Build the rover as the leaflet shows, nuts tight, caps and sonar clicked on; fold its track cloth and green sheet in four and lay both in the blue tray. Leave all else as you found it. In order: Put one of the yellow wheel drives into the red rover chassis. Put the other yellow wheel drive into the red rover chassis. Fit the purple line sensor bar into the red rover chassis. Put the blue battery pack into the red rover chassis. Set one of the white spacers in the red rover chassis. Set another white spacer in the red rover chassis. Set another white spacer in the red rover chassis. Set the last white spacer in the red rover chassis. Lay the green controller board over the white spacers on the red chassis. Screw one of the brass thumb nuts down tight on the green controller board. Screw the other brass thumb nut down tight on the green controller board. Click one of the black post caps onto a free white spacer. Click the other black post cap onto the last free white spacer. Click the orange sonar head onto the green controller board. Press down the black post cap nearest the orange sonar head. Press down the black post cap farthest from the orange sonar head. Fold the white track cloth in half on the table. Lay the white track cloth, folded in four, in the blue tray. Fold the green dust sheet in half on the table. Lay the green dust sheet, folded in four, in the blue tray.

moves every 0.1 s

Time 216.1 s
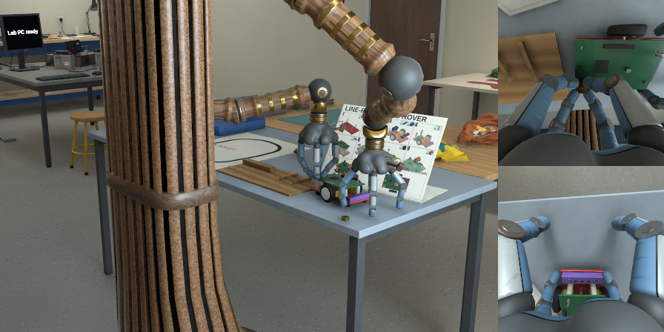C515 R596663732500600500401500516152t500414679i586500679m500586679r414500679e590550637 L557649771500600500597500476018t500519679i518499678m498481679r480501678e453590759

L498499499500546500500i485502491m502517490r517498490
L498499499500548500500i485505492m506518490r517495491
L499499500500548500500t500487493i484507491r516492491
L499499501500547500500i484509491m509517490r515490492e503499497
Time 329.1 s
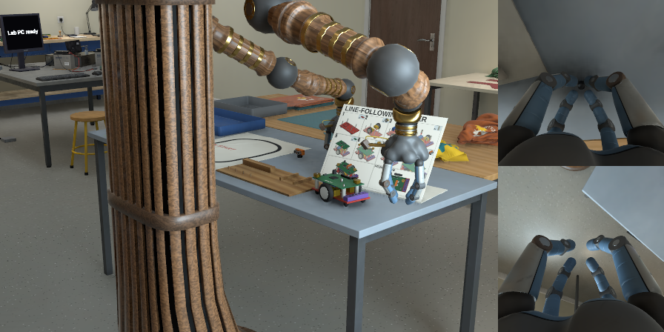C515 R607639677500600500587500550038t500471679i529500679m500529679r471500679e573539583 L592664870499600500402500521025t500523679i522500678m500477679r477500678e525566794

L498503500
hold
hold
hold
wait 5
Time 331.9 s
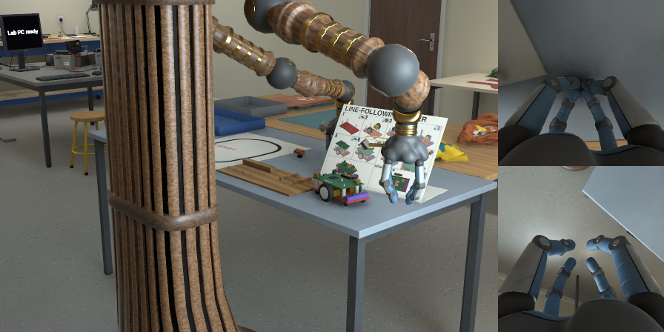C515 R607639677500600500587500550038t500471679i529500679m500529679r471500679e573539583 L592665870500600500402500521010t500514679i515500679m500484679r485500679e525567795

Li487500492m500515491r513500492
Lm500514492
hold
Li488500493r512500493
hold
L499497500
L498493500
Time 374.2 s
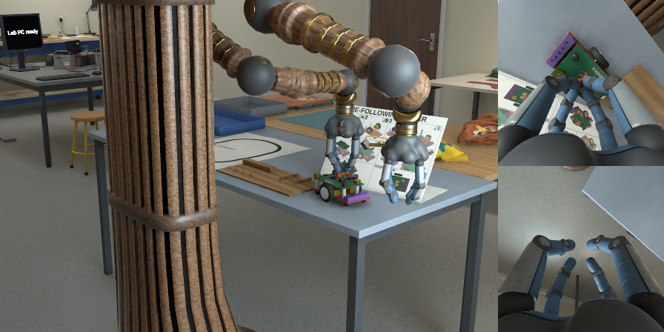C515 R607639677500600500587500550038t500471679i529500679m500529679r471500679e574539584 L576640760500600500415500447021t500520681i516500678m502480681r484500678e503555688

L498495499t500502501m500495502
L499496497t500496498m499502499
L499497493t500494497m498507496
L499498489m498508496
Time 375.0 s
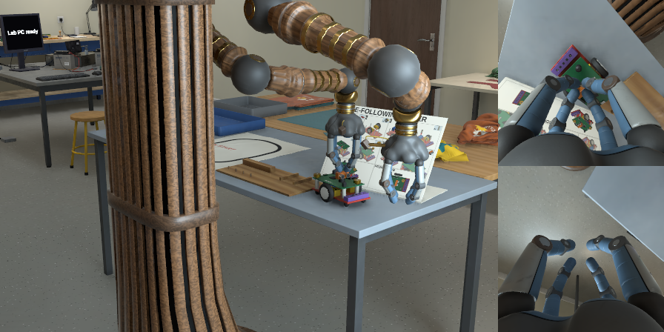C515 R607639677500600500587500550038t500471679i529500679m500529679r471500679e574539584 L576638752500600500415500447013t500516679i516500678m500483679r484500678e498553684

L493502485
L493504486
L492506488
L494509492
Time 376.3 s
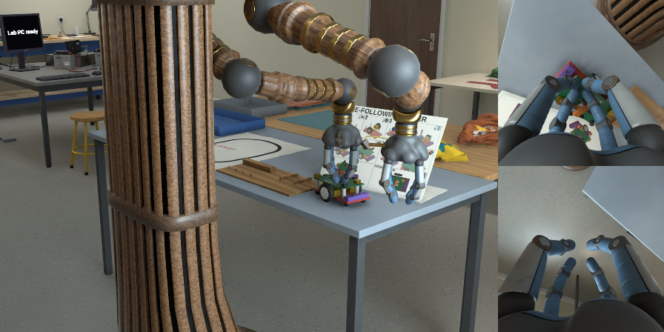C515 R607639677500600500587500550038t500471679i529500679m500529679r471500679e574539584 L573645745500600500415500447012t500516679i516500678m500484679r484500678e493556681

L499502500
L498502500
hold
L498502500
Lm500499501
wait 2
L497503500m500498502
hold
L497504500m500497502
hold
L497505499
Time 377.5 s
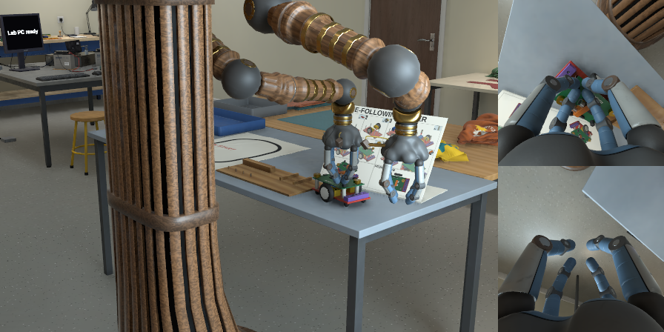C515 R607639677500600500587500550038t500471679i529500679m500529679r471500679e574539584 L573646745501600500415501447010t500516679i516500678m500486678r484500678e492556681

Lm499496503
hold
Lm500495503
L497505500
Lm500494503
L497506500
L497507500
Lm500493504
Lm500492505
hold
Lm500491506
hold
Lm500490506
L496508499m500489506
hold
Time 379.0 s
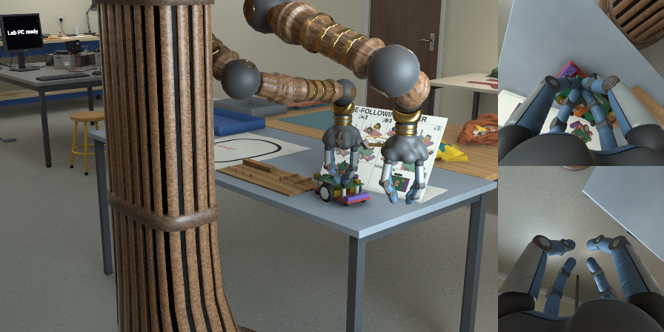C515 R607639677500600500587500550038t500471679i529500679m500529679r471500679e574539584 L573646745501600501415501447010t500516679i516500678m500487678r484500678e492556681

L496509500m501488506
L497510500m501488506
hold
Lm501486507
hold
Lm501485508
Lm501484508
L496506499m501483508
L496503499
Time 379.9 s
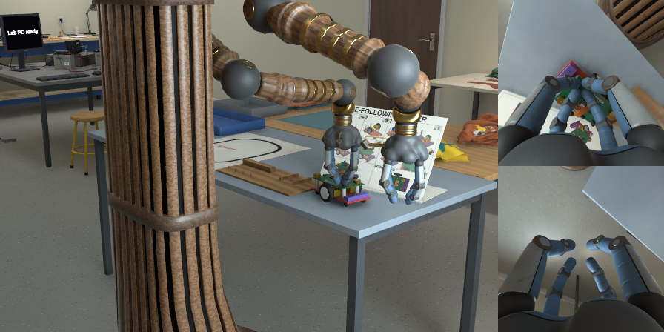C515 R607639677500600500587500550038t500471679i529500679m500529679r471500679e574539584 L573646745501600501415501447010t500516679i516500678m500486678r484500678e492556681

L497501500m502483508
L498499501
L498497501e503495500
L499494500
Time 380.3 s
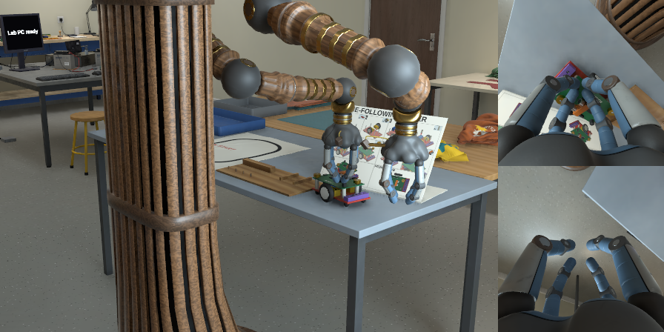C515 R607639677500600500587500550038t500471679i529500679m500529679r471500679e574539584 L573645745500600500415500447019t500516679i516500678m501477683r484500678e493555680

L499489501m500497501
L499484502m499510495
L499483504m499513494
L499484509
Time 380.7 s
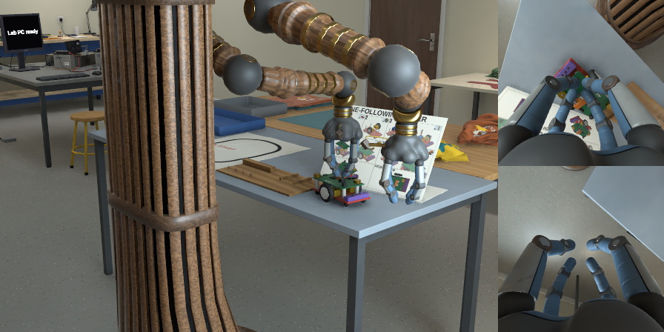C515 R607639677500600500587500550038t500471679i529500679m500529679r471500679e574539584 L573639746500600500415500447017t500516679i516500678m501479681r484500678e493553680

L500489517
L501493525
R499500501 L501496531e518500514
L502497533e520499516
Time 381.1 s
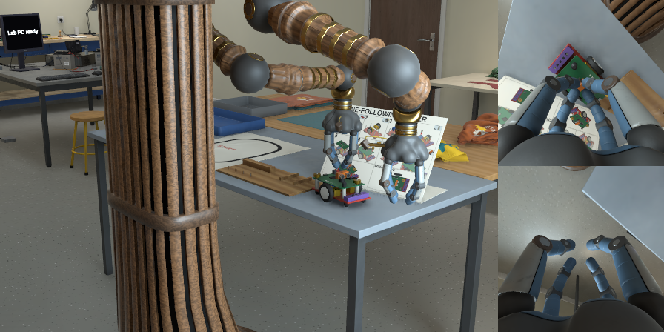C515 R607639677500600500587500550038t500471679i529500679m500529679r471500679e574539584 L574635756500600500415500447013t500516679i516500678m500483679r484500678e499552684

L501498533
L500499532
L500502531
L501503531
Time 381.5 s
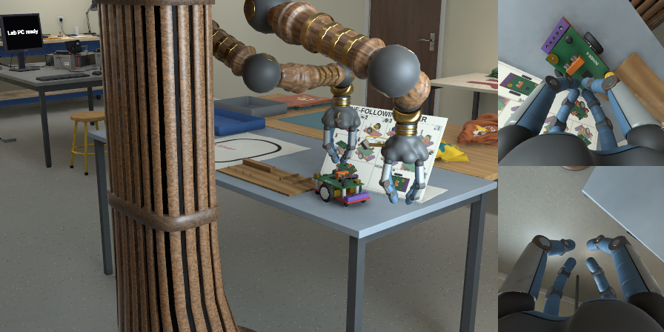C515 R607639677500600500587500550038t500471679i529500679m500529679r471500679e574539584 L575636770499600500415499447013t500516679i516500678m500483679r484500678e507554692

L501504530
L500506528
L500511522
L501514516e507506513
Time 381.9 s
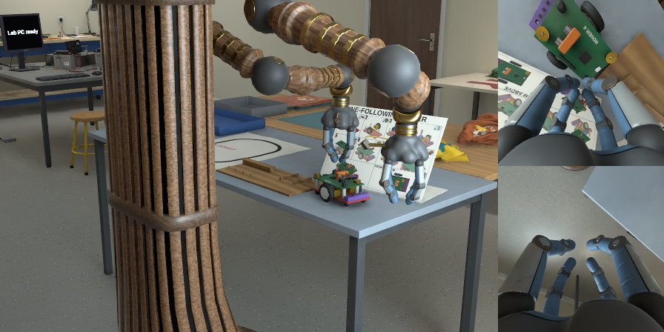C515 R607639678500600500587500550038t500471679i529500679m500529679r471500679e574539584 L576639782499600500415499447013t500516679i516500678m500483679r484500678e513557700

L500515510e504505509
L500514505
L499508502
L498502501
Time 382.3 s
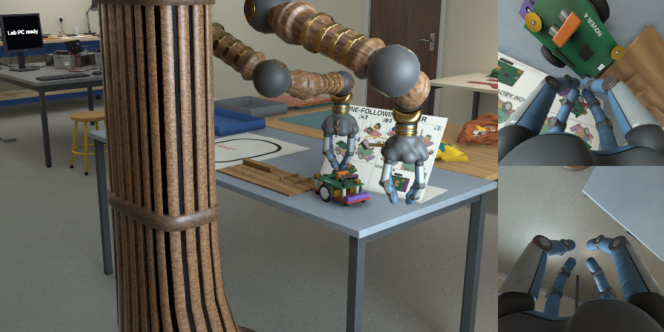C515 R607639677500600500587500550038t500471679i529500679m500529679r471500679e574539584 L576645785499600500415499447013t500516679i516500678m500483679r484500678e514559704

hold
hold
L499500500
L499501500
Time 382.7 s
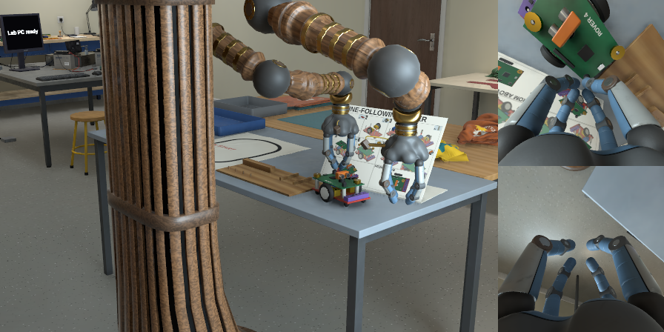C515 R607639677500600500587500550038t500471679i529500679m500529679r471500679e574539584 L576645785500600500415500447013t500516679i516500678m500483679r484500678e514559703

L498502501
L498502501
L498502500
L498503500
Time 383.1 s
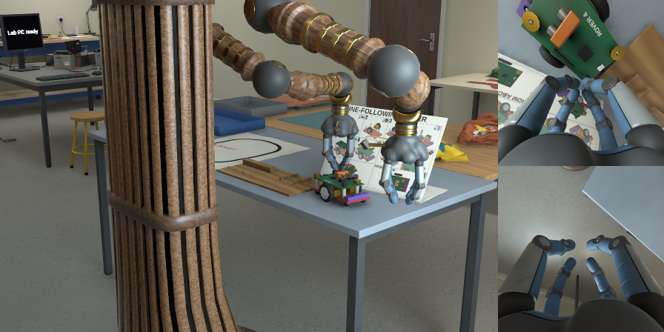C515 R607639677500600500587500550038t500471679i529500679m500529679r471500679e574539584 L576646785500600500415500447012t500515679i516500678m500483679r484500678e514560704

Lt500501500
hold
Lt500502501
Lt500502501
hold
L499503500t500503501
L499504500
Lt500503502
L499505501
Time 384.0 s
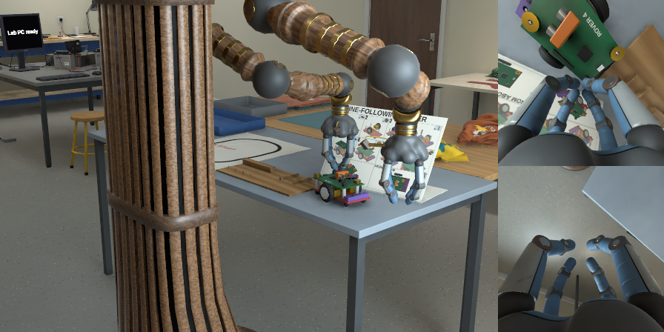C515 R607639677500600500587500550038t500471679i529500679m500529679r471500679e574539584 L576646785499600500415499447011t500515677i516500678m500483679r484500678e514560704

L499506501
L499507501t500504503
hold
Lt500506504
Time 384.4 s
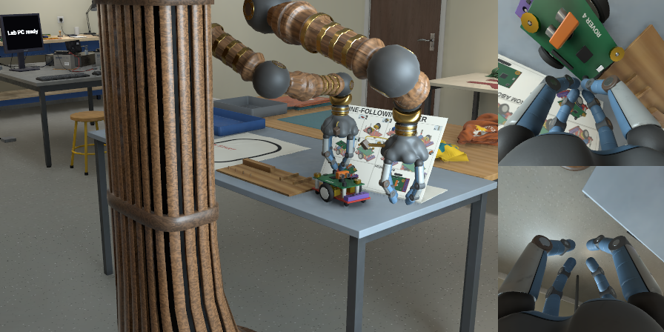C515 R607639677500600500587500550038t500471679i529500679m500529679r471500679e574539584 L576646785499600500415499447010t500513677i516500678m500483679r484500678e514560704

hold
Lt500507504
Lt500507504
L499506501
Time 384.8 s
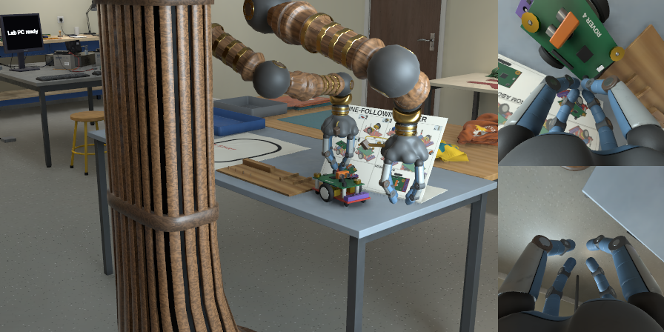C515 R607639677500600500587500550038t500471679i529500679m500529679r471500679e574539584 L576646785499600500415499447011t500514678i516500678m500483679r484500678e514560704

L499502501t500508505
L499498500
L498493500t500507504
L498487500
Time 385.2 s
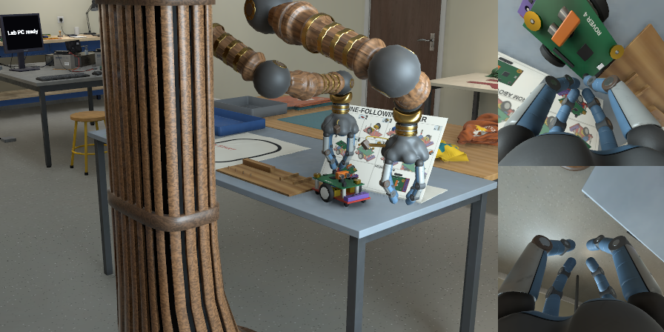C515 R607639678500600500587500550038t500471679i529500679m500529679r471500679e574539584 L576644786499600500415499447018t500521682i516500678m500483679r484500678e514559704

L498480499t500498498
L498477499t500495497e504488496
L499477500t500495497e505487497
L500481501e504490498
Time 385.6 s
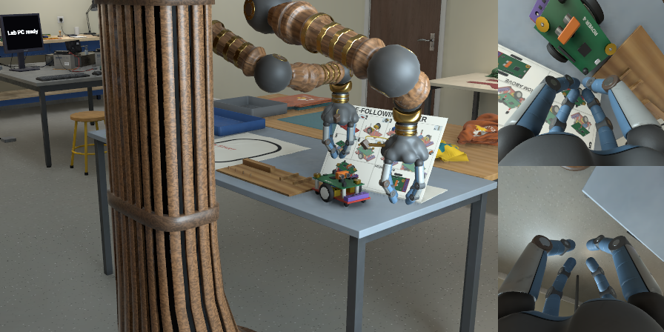C515 R607639677500600500587500550038t500471679i529500679m500529679r471500679e574539584 L576634785500600500415500447014t500517679i516500678m500483679r484500678e515555701

L499490501
hold
hold
hold
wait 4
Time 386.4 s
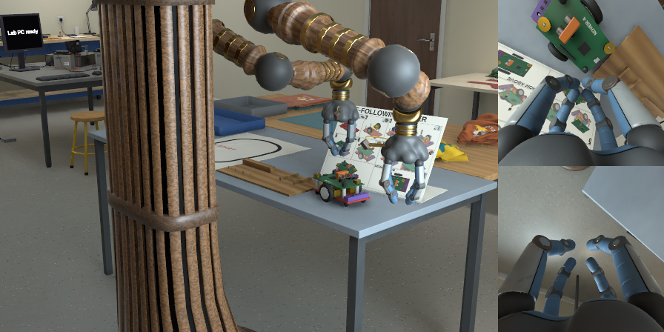C515 R607639677500600500587500550038t500471679i529500679m500529679r471500679e574539584 L576633785500600500415500447013t500516679i516500678m500483679r484500678e515554701

R498494502500496500500t500499500i501500500m500501500r499500500 L496497502500499500500t500501500i501500501m500500499r499500501
R498487505500492500500t500494500i507500500m500506500r494500500 L493494504500498500500t500506499i507500500m500494499r493500500
R498481508500488499500t500488500i512500500m500512500r488500500 L490491506500496499500t500512500i512500500m500488500r488500500
R497478510500485499500t500484500i516500500m500516500r484500500 L488489507500495500500t500516500i517500500m500483500r484500500
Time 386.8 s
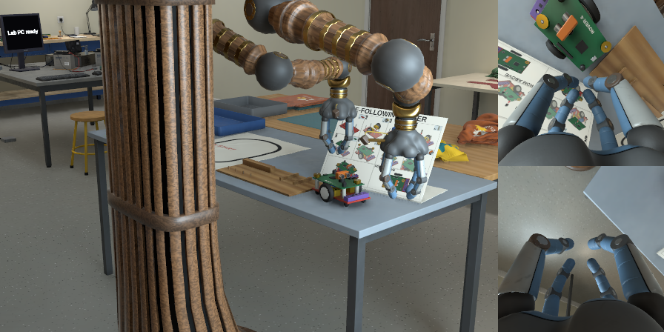C515 R606635679500600500580500559049t500465679i534500679m500534679r466500679e576535584 L574631787500600500417500444023t500522679i521500678m500479678r479500678e515553701

R496477511500483500500t500485500i516500500m500516500r484500500 L487488508500494500500t500517501i519500501m500482501r482500501
R497479511500483500500 L487488509500494500500t500517500i519500501m500481501r481500501
R497483512500483500500 L487488509500494500500t500516500i518500500m500482500r482500500
R496486513500483500500 L487489509500494500500
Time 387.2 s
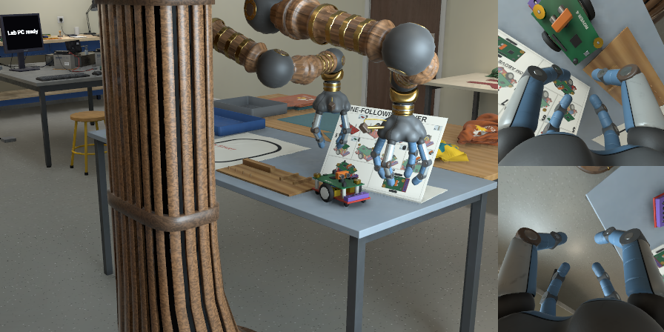C515 R606626684501600500562499578079t500451679i549500679m500549679r451500679e582527587 L569626791500600500423500437067t500544679i543500679m500457679r457500679e516551701

R495487514500483501500 L487490509500495500500
R496487514500483500500e516485512 L487490509500495501500e504493501
R495488514500483500500 L487490508500494501500
R494489514500483500500 L486490508500494500500
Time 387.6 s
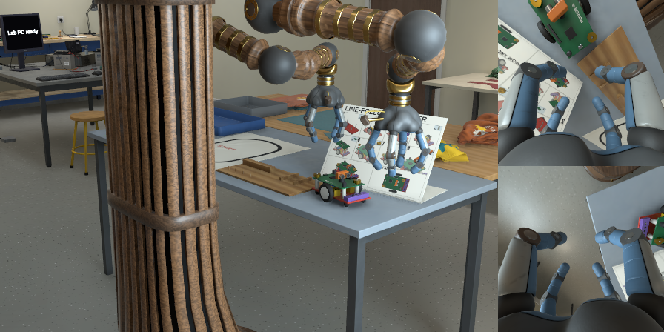C515 R604620691500600500539500592080t500450679i550500679m500549679r450500679e589521592 L564621795500600500428500430079t500549679i550500679m500450679r451500679e518549701

R494490515500483500500 L486490509500495500500
R494491515500483500500 L486491509500494500500
R494491516500483500500 L487492509500494500500
R494491516500483500500 L486492509500494500500
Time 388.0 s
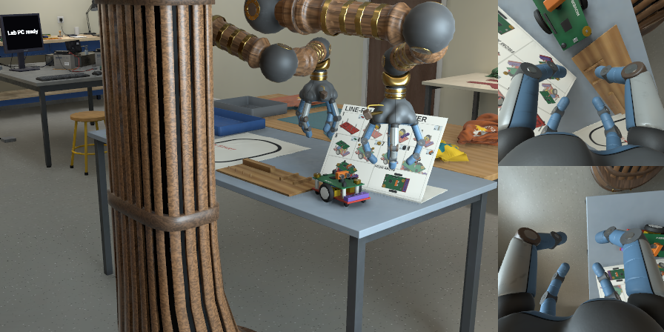C515 R602617697500600500513500599080t500450679i550500679m500549679r450500679e595517598 L558617798500600500435500424079t500549679i550500679m500450679r451500679e519547702

R494492517500483500500 L486493509500494501500
R493492517500483500500 L486493509500494501500
R493493516500484500500 L487493509500494500500
R494493516500484500500 L486493509500494500500e505494504
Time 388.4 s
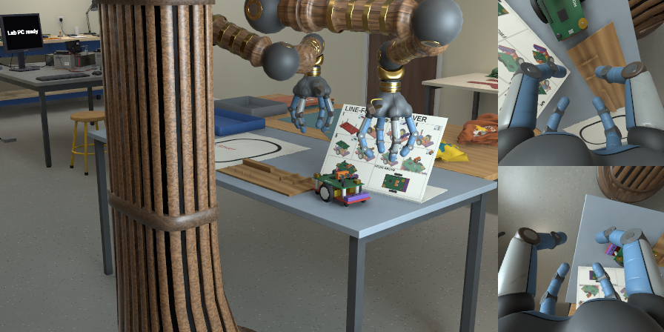C515 R600613705500600500487500599080t500450679i550500679m500549679r450500679e601514605 L553614803500600500442500418079t500549679i550500679m500450679r451500679e520547704

R494493517500483500500 L486493509500493500500
R493494517500483500500e512493517 L486494510500493500500
R493494518501483500500e511493518 L485494510500494500500
R493494518501483500500 L485494510500494500500
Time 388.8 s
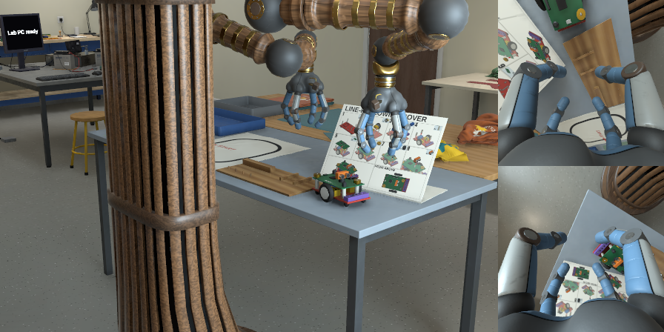C515 R598611713500600500461500592080t500450679i550500679m500549679r450500679e607511614 L547612807500600500451500413079t500549679i550500679m500450679r451500679e523544706

R493494517500483500500 L485494510500493500500
R493494518500484500500 L486494509500493500500
R493494519500483500500 L486494509500493500500
R493495519500483500500 L485494510500494500500
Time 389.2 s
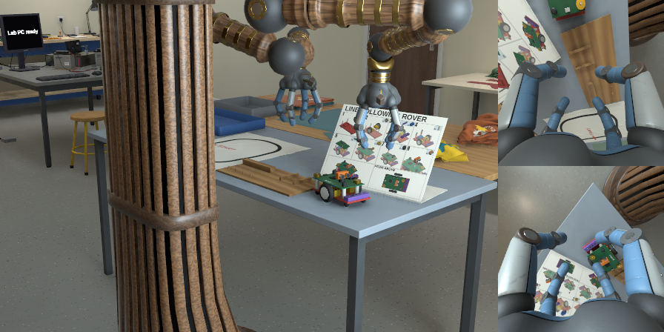C515 R595609721500600500438500579080t500450679i550500679m500549679r450500679e612509623 L541609811500600500461500408079t500549679i550500679m500450679r451500679e525544709

R492495519500483500500 L485495510500494500500
R492495519500483500500 L485495510500493501500
R492495519500483500500 L486495510500493501500
R492495519500483500500e508495522 L486496510500494500500e507495509
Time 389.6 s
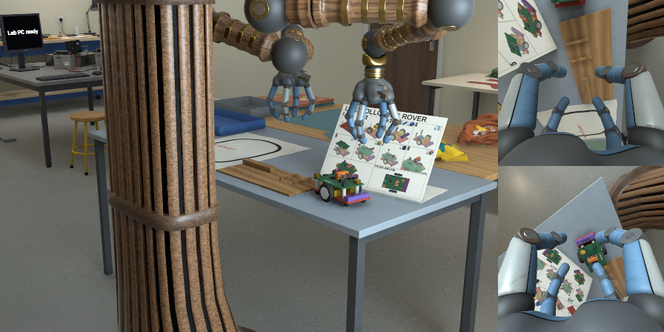C515 R593607729500600500419500559080t500450679i550500679m500549679r450500679e616508633 L535607816500600500470500405079t500549679i550500679m500450679r451500679e527543712

R492495520500484500500e508494523 L485496510500494500500
R492496520501484500500 L484496510500493500500
R491497520501483500500 L485496510500493500500
R491497521500483500500 L485497510500493500500
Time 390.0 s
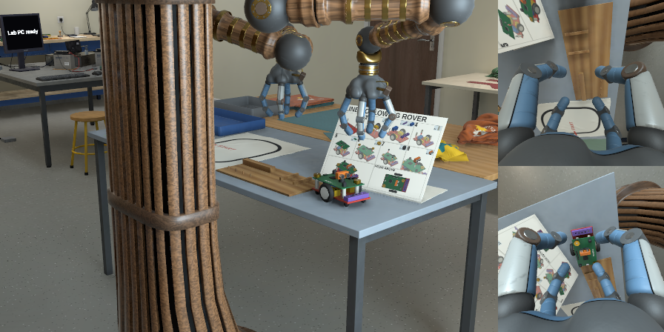C515 R589605738500600500407500536080t500450679i550500679m500549679r450500679e619506643 L529606820500600500480500402079t500549679i550500679m500450679r451500679e530541717

R492496521500483500500 L485497510500493500500
R492497521500484500500 L485497510500494500500
R493498517500487500500 L487498508500495500500
R494498512501491499500 L490499506501496500500
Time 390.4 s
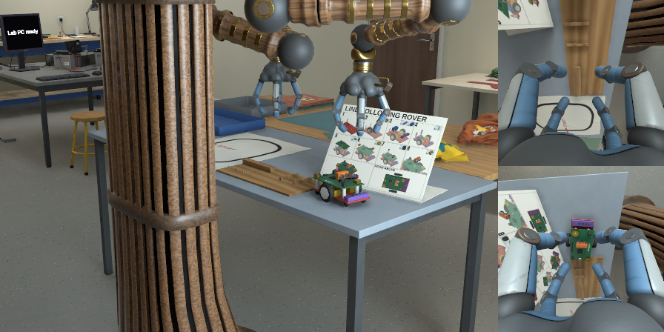C515 R587605747500600499401500513080t500450679i550500679m500549679r450500679e621506654 L523605824500600500489500401079t500549679i550500679m500450679r451500679e532541721

R496498505501495499500 L494499503
hold
hold
hold
